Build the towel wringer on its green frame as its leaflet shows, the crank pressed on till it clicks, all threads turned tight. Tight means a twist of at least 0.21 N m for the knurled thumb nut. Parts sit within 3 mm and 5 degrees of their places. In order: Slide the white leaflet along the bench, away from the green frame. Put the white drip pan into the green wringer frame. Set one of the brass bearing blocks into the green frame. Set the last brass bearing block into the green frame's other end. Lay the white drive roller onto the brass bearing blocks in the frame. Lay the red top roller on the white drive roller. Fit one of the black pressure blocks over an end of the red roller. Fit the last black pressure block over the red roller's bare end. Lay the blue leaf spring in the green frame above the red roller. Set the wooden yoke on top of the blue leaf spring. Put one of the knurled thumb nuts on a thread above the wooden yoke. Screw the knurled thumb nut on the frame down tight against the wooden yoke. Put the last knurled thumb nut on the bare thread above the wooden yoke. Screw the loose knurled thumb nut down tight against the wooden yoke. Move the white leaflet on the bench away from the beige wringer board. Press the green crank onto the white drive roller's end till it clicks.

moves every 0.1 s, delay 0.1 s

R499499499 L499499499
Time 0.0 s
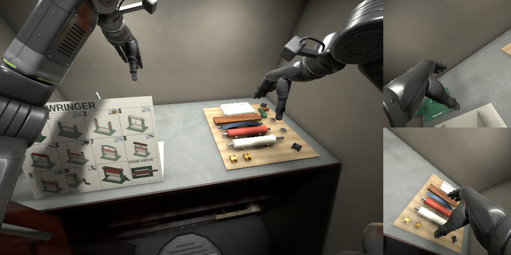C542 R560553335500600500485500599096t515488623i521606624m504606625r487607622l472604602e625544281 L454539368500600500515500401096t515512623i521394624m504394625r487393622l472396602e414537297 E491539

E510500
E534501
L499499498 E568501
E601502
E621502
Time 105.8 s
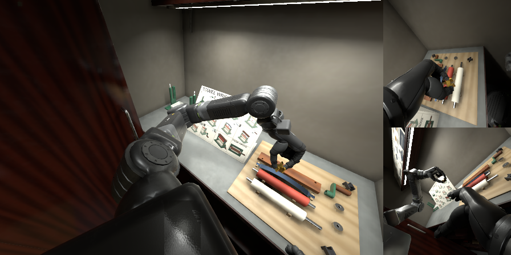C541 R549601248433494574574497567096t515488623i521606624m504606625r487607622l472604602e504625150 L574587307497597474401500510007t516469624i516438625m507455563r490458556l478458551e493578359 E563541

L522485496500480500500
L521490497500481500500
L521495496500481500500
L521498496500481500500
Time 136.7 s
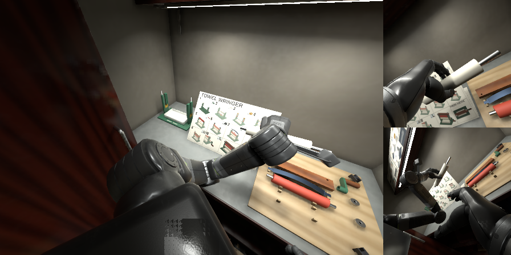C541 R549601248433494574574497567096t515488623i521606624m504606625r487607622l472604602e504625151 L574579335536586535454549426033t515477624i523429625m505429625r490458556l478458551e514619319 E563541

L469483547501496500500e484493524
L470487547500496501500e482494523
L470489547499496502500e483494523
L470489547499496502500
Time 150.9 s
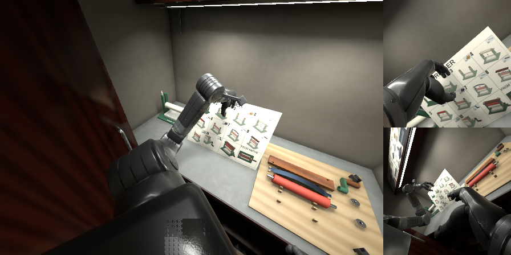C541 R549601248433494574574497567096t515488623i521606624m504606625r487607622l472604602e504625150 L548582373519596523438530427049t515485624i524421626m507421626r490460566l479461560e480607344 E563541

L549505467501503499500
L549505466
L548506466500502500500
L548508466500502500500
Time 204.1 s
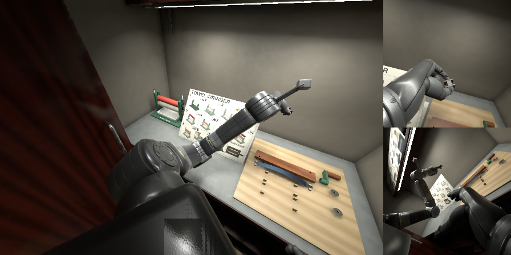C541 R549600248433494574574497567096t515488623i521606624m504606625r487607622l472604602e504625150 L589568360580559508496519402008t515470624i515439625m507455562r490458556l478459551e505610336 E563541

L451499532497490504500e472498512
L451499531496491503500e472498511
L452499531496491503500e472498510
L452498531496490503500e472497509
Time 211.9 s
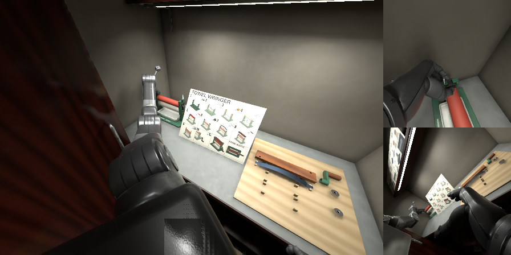C541 R550600248433494574574497567096t515488623i521606624m504606625r487607622l472604602e505625150 L439605465532582547584499446014t517473624i515433625m507455564r490458557l478459552e458587353 E563541

Lt497507501m500501504r500501505
L499493495m500500502l500500503
L494481488t497504501i500501500m500500502r500500504l500500502e492503496
L491465484t499500500m500500502r500500502l500500502e489499496
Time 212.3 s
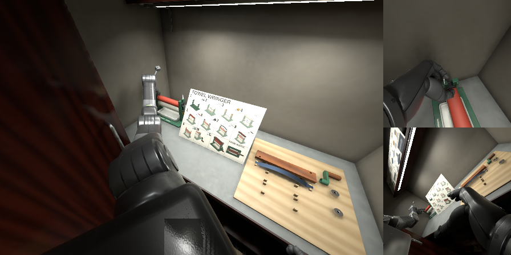C541 R550600248433494574574497567096t515488623i521606624m504606625r487607622l472604602e505625150 L438604463532582547584498446022t514480624i515430625m506456569r490459563l478460557e457588352 E563541

L492452484t501496500m500500502r500500502l501501502
L494450488t501495500m500500502r500500502l500500501
L497460492m500500502l500500501
L499473495m500500502
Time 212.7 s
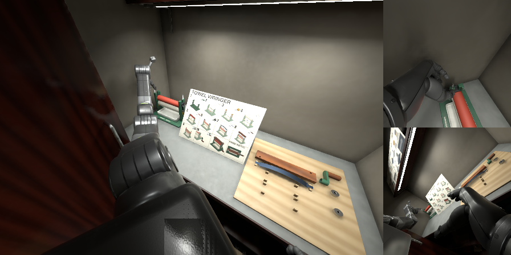C541 R550600248433494574574497567096t515488623i521606624m504606625r487607622l472604602e505625150 L435587458532582548584499446018t515477625i515431625m506456572r490460566l479461559e454584353 E563541

Lm500500502
L501496499
hold
hold
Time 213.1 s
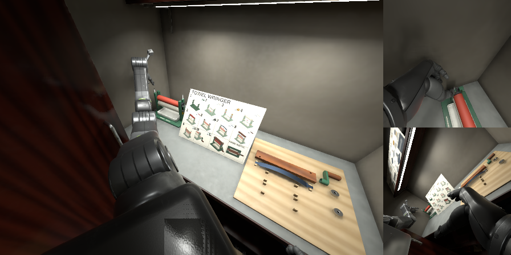C541 R550600248433494574574497567096t515488623i521606624m504606625r487607622l472604602e505625150 L434582457532582547584499446017t515476625i515431625m506457574r490460566l478461560e454582353 E563541

L510494495500503502500
L519489490500507504500
L527484487499510505500
L529483486499511505500
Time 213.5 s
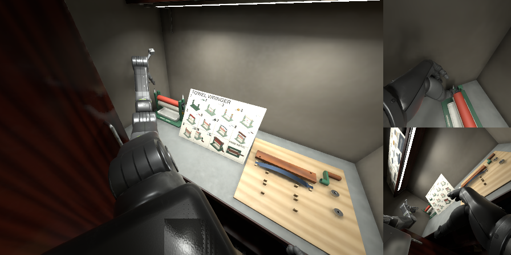C541 R550600248433494574574497567096t515488623i521606624m504606625r487607622l472604602e505625150 L438580455532583546581501441017t515476625i515431625m506457574r490460566l478461560e454584353 E563541

L526484488499509504500
L520489490499507503500
L511494495499504501500
hold
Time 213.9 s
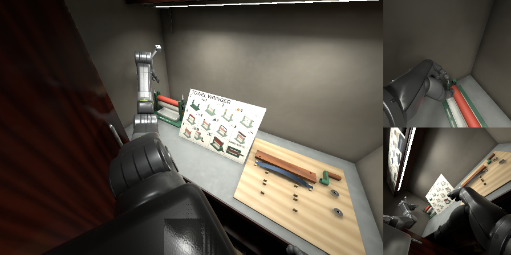C541 R549600248433494574574497567096t515488623i521606624m504606625r487607622l472604602e505625150 L447575451532585541574505433017t515476625i515431625m506457574r490460566l478461560e454585353 E563541

L502499499
hold
hold
Lt500501500i500498501m500500501
Lt500508501i501489502m499499512
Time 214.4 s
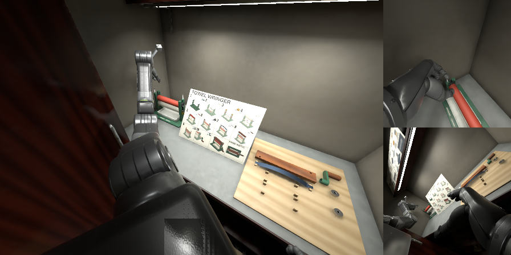C541 R549600248433494574574497567096t515488623i521606624m504606625r487607622l472604602e505625150 L447575450533585540573504432018t515476625i515430625m506457574r490460566l478461560e455585353 E563541

Lt500521502i502480502m498487534
Lt500531499i505473500m497459547
Lt500528497i504476497m500440537
Li506484497m502455517
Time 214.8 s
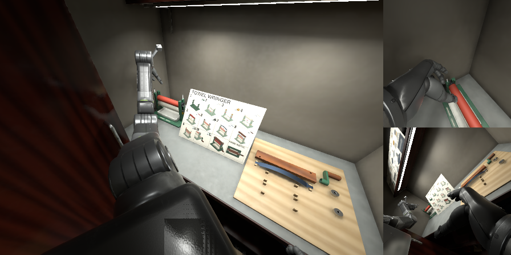C541 R550600248433494574574497567096t515488623i521606624m504606625r487607622l472604602e505625150 L447575450533585540573504432079t515505625i519401626m504421623r490460566l478461560e455585353 E563541

Lm503475502
Lm501491499
hold
Lm500497500
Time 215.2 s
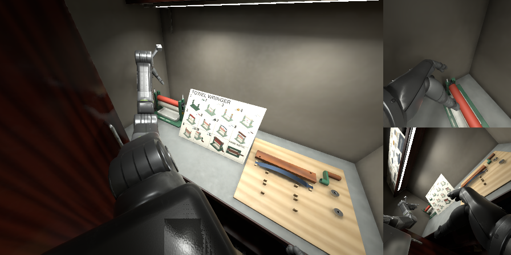C541 R550600248433494574574497567096t515488623i521606624m504606625r487607622l472604602e505625150 L447575450533585540573504432096t515512623i523394624m506395625r490460566l478461560e455585353 E563541

L504501494500503501500t500495501i500506501m500507500
L509504483499508502500t500490501i500512501m500513500
L515509472498513502500t500487501i500512500e499522489
L520511464497517503500t500487500m500512500e498526485
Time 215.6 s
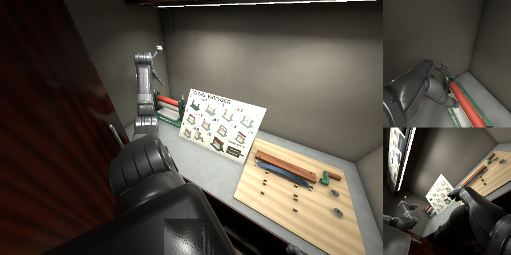C541 R549600248433494574574497567096t515488623i521606624m504606625r487607622l472604602e505625150 L450577444535586536567505426081t515502624i523407626m506405625r490460566l478461560e455590350 E563541

L523513460497519504500t500488500i501507499m500512500
L526512457497521504500t500488500i501511500m500512500
L531511458498520503500t500487500i500513500m500512500
L536510459500520503500t500489500i500512500m500505500
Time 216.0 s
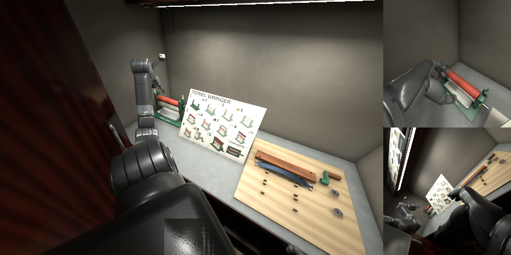C541 R550600248433494574574497567096t515488623i521606624m504606625r487607622l472604602e505625150 L460582428538589524545505411054t515487624i524418625m506420625r490460566l478461560e455600344 E563541

L541508460502519503500t500497500i500505500m500505500
L545506461503518502500t500498500i500504500m500503500
L548504463504516502500i500501500m500501500e508520484
L549502465504515501500t501492499i499504500m500503500r500500498l501500499e508518485
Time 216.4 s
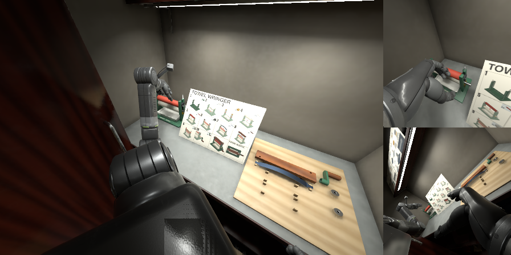C541 R549600248433494574574497567096t515488623i521606624m504606625r487607622l472604602e505625150 L476585412540590519522511403043t515482624i524425625m506425625r490460566l478461560e459610337 E563541

L551501467505515501500t500499500i500501500m500501500r500500499l501500500
L551500469506514501500t501493499i500504499m500505499r500500499l500500499
L553500470507514501500t500502500i500499500m500500501r500500501l500500501
L553500469507513500500m500499500
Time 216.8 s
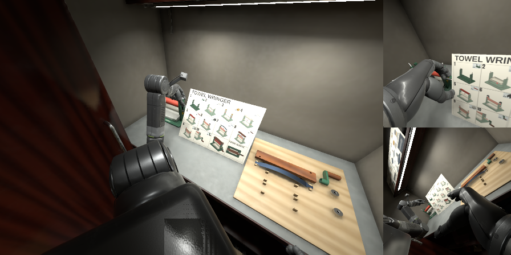C541 R549600248433494574574497567096t515488623i521606624m504606625r487607622l472604602e505625150 L495586400541589519504519402034t515477624i524428625m506428625r490460565l479461559e463616332 E563541

L553500469507513500500
L552500469507513500500m500499500
L551499470506513501500
L552499470506513501500
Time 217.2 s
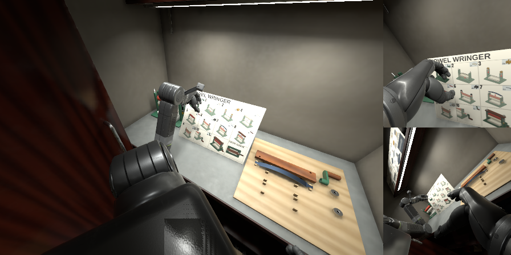C541 R549600248433494574574497567096t515488623i521606624m504606625r487607622l472604602e504625150 L515586388544587520487528405039t515480624i523426625m506425625r490460566l479461560e468620328 E563541

L551500470507513501500
L552500470507514500500
L551500470507513500500
L551500470507513500500
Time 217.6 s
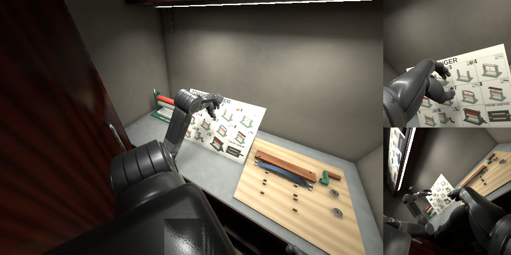C541 R549600248433494574574497567096t515488623i521606624m504606625r487607622l472604602e504625150 L535586376547586520470537412040t515480624i523426625m506425625r490460566l479461560e472622326 E563541

L551500470507513501500
L552501469506513501500
L552502470505512502500
L551505470505510502500
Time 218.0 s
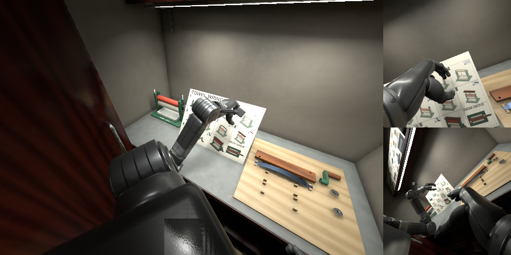C541 R549600248433494574574497567096t515488623i521606624m504606625r487607622l472604602e504625150 L555587364549585519455543422040t515480624i523426625m506425625r490460566l479461560e479622327 E563541

L551509470503509504500
L550513470502507506500
L550517471500505508500
L548521472498503509500
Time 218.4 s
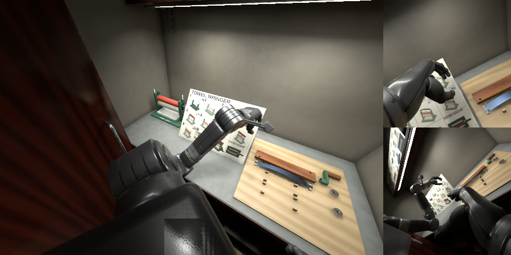C541 R549600248433494574574497567096t515488623i521606624m504606625r487607622l472604602e504625150 L574592352544588518444542428040t515480624i523426625m506425625r490460566l479461560e492622326 E563541

L547525472496501511500
L545529474495498512500
L543532475494496514500
L542535476492494515500
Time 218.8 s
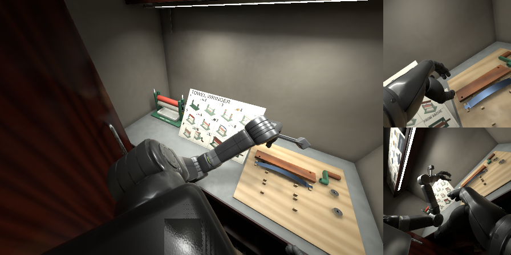C541 R549600248433494574574497567096t515488623i521606624m504606625r487607622l472604602e504625150 L590603341528595512440527425040t515480624i523426625m506425625r490460566l479461560e508620321 E563541

L541536476492494516500e540487488
L540536477492493515500e535480499
L535532480493494514500e530477506
L527526485494495511500e525479505
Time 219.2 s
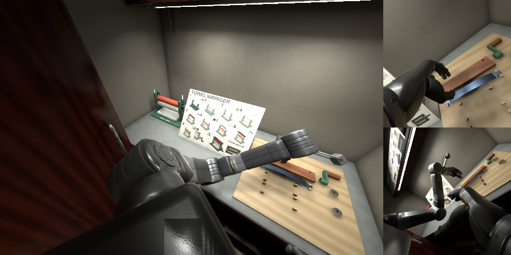C541 R549601248433494574574497567096t515488623i521606624m504606625r487607622l472604602e504625151 L605618332506600504443507418040t515480624i523426625m506425625r490460566l479461560e522614319 E563541

L517516490496497507500e516486503
L507507495
L501501499
hold
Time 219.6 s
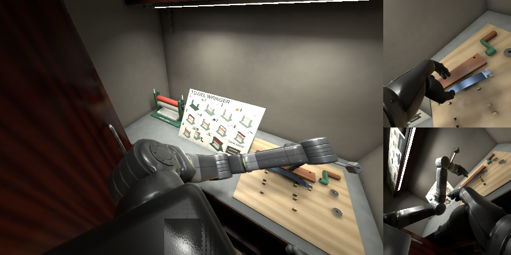C541 R549601248433494574574497567096t515488623i521606624m504606625r487607622l472604602e503625151 L609622329500600501445500416040t515480624i523426625m506425625r490460566l479461560e526610319 E563541

hold
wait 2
L500500501
L499500502
hold
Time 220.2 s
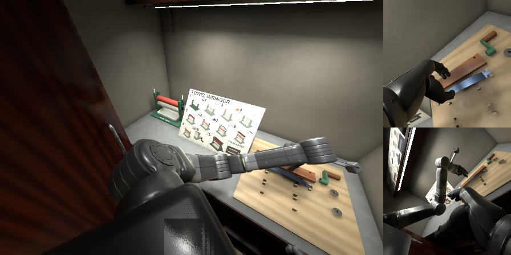C541 R549601248433494574574497567096t515488623i521606624m504606625r487607622l472604602e504625151 L609622329500600500445500416040t515480624i523426625m506425625r490460566l479461560e526610319 E563541

hold
L500500500
hold
L500501500t500503500i500497500m500498500
L500510499t500505500i500496500m500496500e496501503
L500522498e492502507
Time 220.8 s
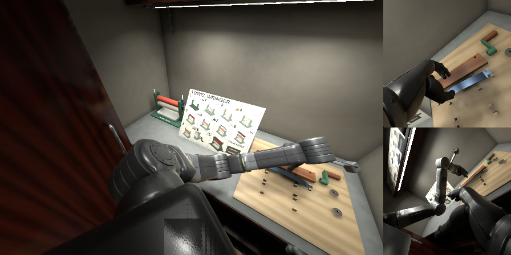C541 R549601248433494574574497567096t515488623i521606624m504606625r487607622l472604602e504625151 L609623329500600500445500416042t515481624i523424625m506424625r490460566l479461560e525610320 E563541

L500527498e490504505
L500524500
L500514500499500500500
hold
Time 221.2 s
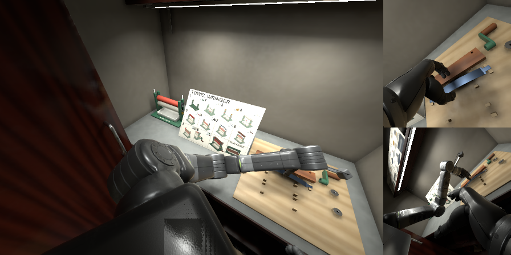C541 R549601248433494574574497567096t515488623i521606624m504606625r487607622l472604602e504625150 L609632329500600500445500416048t515485624i523422625m506421625r490460566l479461560e522612321 E563541

L500500500
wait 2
L500500500
L500502500
L501503500
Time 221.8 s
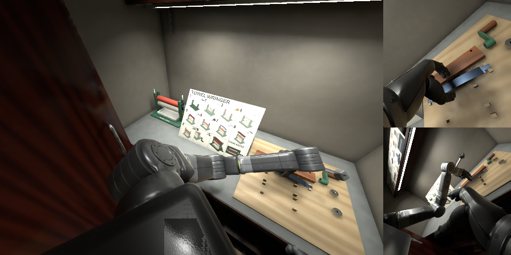C541 R549601248433494574574497567096t515488623i521606624m504606625r487607622l472604602e504625151 L609633329500600500445500416048t515485624i523422625m506421625r490460566l479461560e522612320 E563541

L501503500
L500503500
L500503500
L500503500
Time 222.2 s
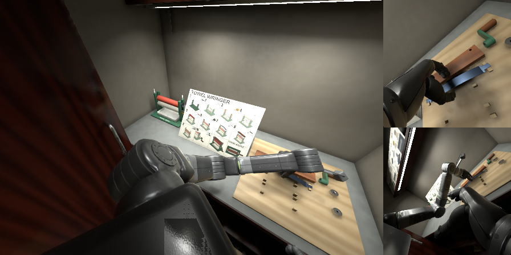C541 R549601248433494574574497567096t515488623i521606624m504606625r487607622l472604602e504625151 L609635329500600500445500416048t515485624i523422625m506422625r490460566l479461560e522613320 E563541

L500504500
L500499500
hold
Li501500500
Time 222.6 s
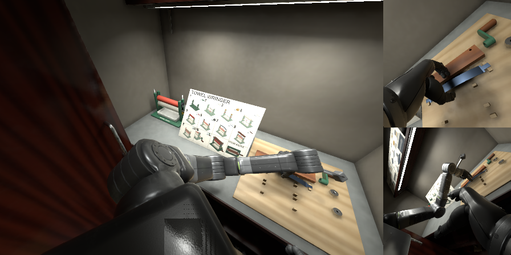C541 R549601248433494574574497567096t515488623i521606624m504606625r487607622l472604602e504625151 L609634329500600500445500416048t515485624i523422625m506421625r490460566l479461560e522613320 E563541

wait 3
L500501500
Li499500500
L501502501
L501502502
L502501503
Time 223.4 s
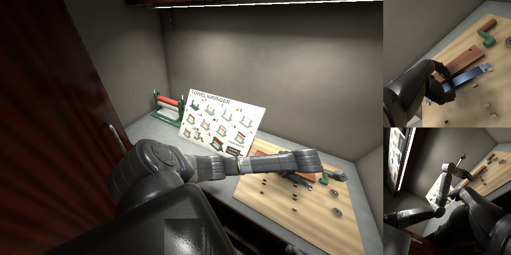C541 R549601248433494574574497567096t515488623i521606624m504606625r487607622l472604602e504625151 L609635329500600500445500416048t515485624i523422625m506422625r490460566l479461560e522613320 E563541

L502501504
L503501505
L502501504i501498501m501499501
L501499503m501498501
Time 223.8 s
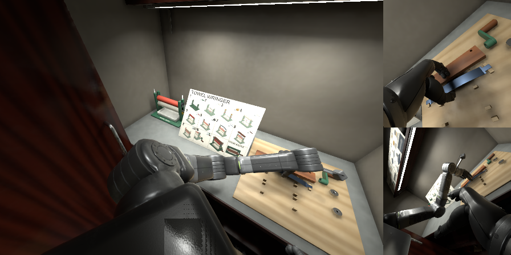C541 R549601248433494574574497567096t515488623i521606624m504606625r487607622l472604602e504625151 L610635330500600500445500416047t515485624i523423625m506423625r490460566l479461560e522612321 E563541

L500498501
L499497499
L498497496
L497498494i500501499m499501499
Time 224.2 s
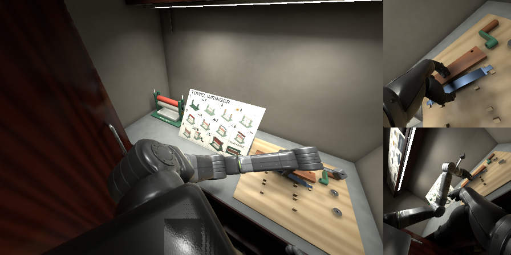C541 R549601248433494574574497567096t515488623i521606624m504606625r487607622l472604602e504625150 L609634330500600500445500416049t515485624i524421626m507421626r490460566l479461560e522612320 E563541

L496499493
hold
hold
hold
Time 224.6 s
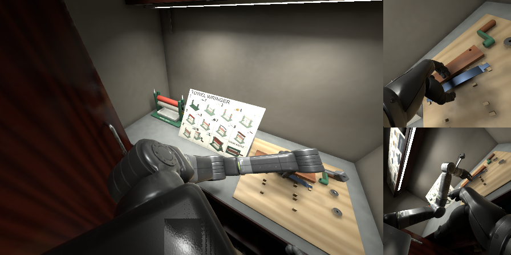C541 R549601248433494574574497567096t515488623i521606624m504606625r487607622l472604602e504625151 L608634328500600500445500416048t515485624i524422625m506422625r490460566l479461560e522613320 E563541

L500499500t500497500i500502500m500502500
L499499499t500495500i500505500m500504500
L498499498m500504500
Lt500496500i500505500m500504500
L499500499t500500501i499500500m500500501
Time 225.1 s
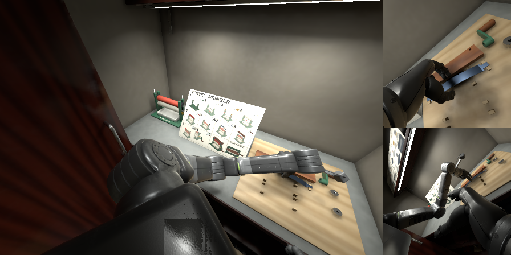C541 R549601248433494574574497567096t515488623i521606624m504606625r487607622l472604602e504625151 L608634328500600500445500416039t515480624i524427625m506426625r490460566l479461560e521613320 E563541

L500501500t500496500i499502500m500502500r500500499l500500499
L500503500t500499500i500501500r499500500
L501504500t500496499m500503499
L501504500t501489498i500505499m500506499r500500498l500500498
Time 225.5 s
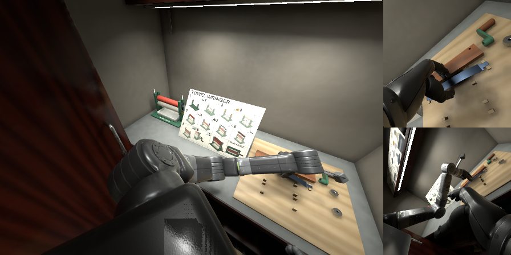C541 R549601248433494574574497567096t515488623i521606624m504606625r487607622l472604602e504625151 L608635327500600500445500416035t515478624i524429625m506428625r490460566l479461559e521614320 E563541

Lt500498500i500501500m500501500r501500500l501500500
L501501501t500493499i499503500m500503500r500500498l500500499
L501501502t499506501i500498501m500497501r500500501l500500501
L501501503
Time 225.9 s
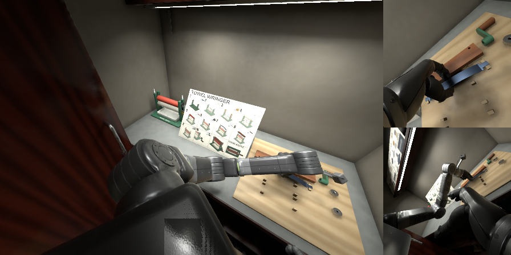C541 R549601248433494574574497567096t515488623i521606624m504606625r487607622l472604602e504625151 L608636328500600500445500416026t515472623i523431625m506431625r490460565l478461558e521614320 E563541

L501501503
L501501502
Li500499500
hold
Li500498500m501498501
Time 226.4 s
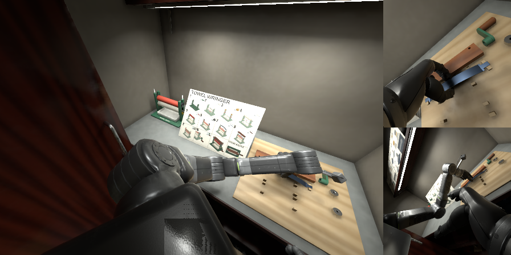C541 R549601248433494574574497567096t515488623i521606624m504606625r487607622l472604602e504625151 L608636328500600500445500416033t515478624i523429625m507430625r490460566l478461559e521614320 E563541

Lm501497501
hold
Li501498500
L500501500t501498500i500501500m500501500
Lt501492499i500504499m500504499r500500499l501500499
L500501500500500500500t501486497i499507499m499507498r500500497l501500497
Lt501483496i499508499m499508498
Lt499505501i500498501m500497501r500500502l500500502
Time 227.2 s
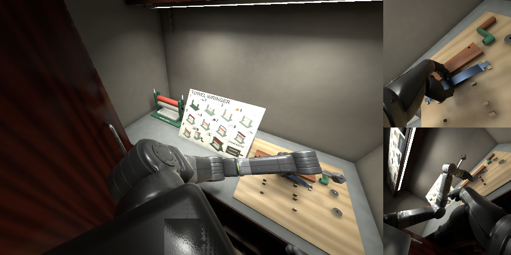C541 R549601248433494574574497567096t515488623i521606624m504606625r487607622l472604602e504625151 L608636328500600500445500416021t516470623i523433625m506434624r490460564l479461557e521614320 E563541

Lt499509502r500500502l500500502
Lt499510502i501496501m501496501r500500502
Lt500504501i500498500r500500501l500500501
Lt501500500
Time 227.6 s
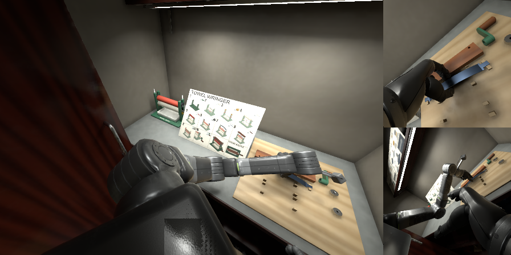C541 R549601248433494574574497567096t515488623i521606624m504606625r487607622l472604602e504625151 L608636328500600500445500416032t514478625i524430626m507431625r490460565l479461559e521614320 E563541

Lt501494500i500504500m500502501
Lt500492499i500505500m500505500
Li500505500
Lt500495500i500506500m500506500
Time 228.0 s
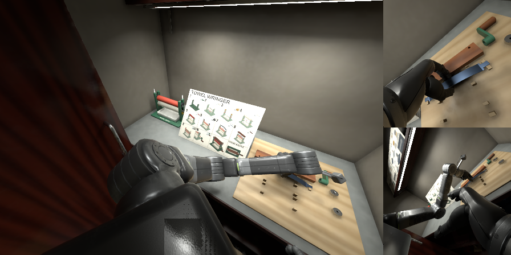C541 R549601248433494574574497567096t515488623i521606624m504606625r487607622l472604602e504625151 L608636328500600500445500416022t515471624i524434626m507434625r490460566l479461560e521614320 E563541

Lt500501500i500503500m500501500
Lt501497499i500502499m499502499r500500499l500500499
Lt501491497i499503498m499503498r500500497l500500497
Ll501500497
Li499504499m500504499r500500497
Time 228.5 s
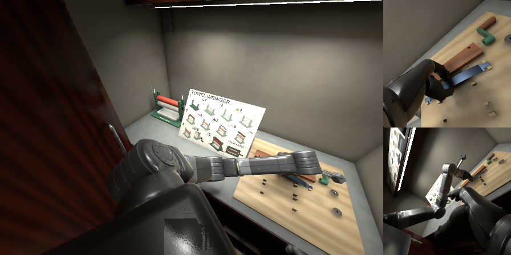C541 R549601248433494574574497567096t515488623i521606624m504606625r487607622l472604602e504625151 L608636328500600500445500416020t515471624i524436625m506435625r490460564l478461558e521614320 E563541

Lr500500497l501499498
Lr500500497l501500498
Lr500500497l500500498
L501498500r500500497l500500498
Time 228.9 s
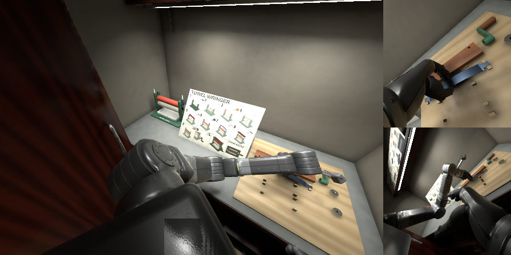C541 R549601248433494574574497567096t515488623i521606624m504606625r487607622l472604602e504625150 L608636328500600500445500416020t515471624i523435625m506435626r490460561l479460555e521614320 E563541

L501491500
L500483500i500504499m500504498r500499497l500499498
L500477501
L500476500
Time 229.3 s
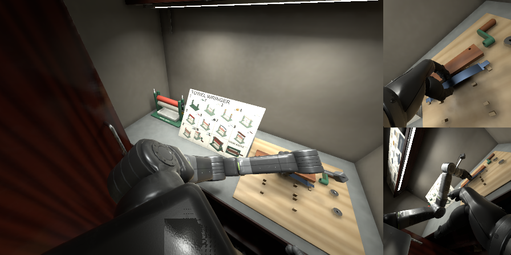C541 R549601248433494574574497567096t515488623i521606624m504606625r487607622l472604602e504625150 L608632328500600500445500416020t515471624i524435625m506436625r490460558l479460553e522612320 E563541

L500477500t500492498r499499499l500499499
L500480500
L500488500
Lr500498499l500500499
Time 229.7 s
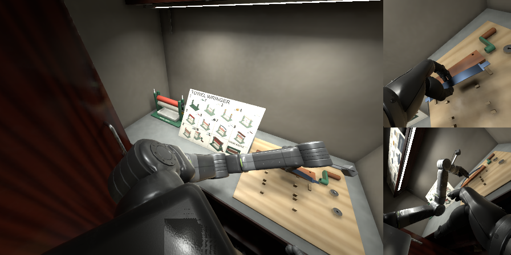C541 R549601248433494574574497567096t515488623i521606624m504606625r487607622l472604602e504625151 L608624328500600500445500416020t515471624i524436625m506435625r490459557l478459552e525610321 E563541

hold
hold
L493485505501498497500
L486470509501496493500
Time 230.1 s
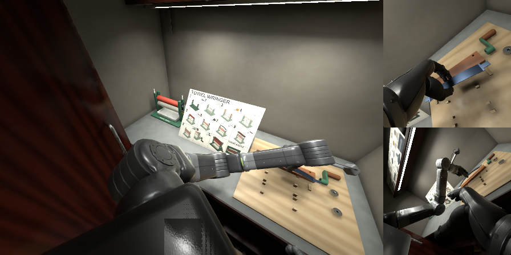C541 R549601248433494574574497567096t515488623i521606624m504606625r487607622l472604602e504625150 L608624328500600500445500416020t515471624i524436625m506435625r490457556l478459551e524610321 E563541

L479456514501493490500e491495516
L476452515502493490500
L474448516502492489500
L475447515502492489500e499495508
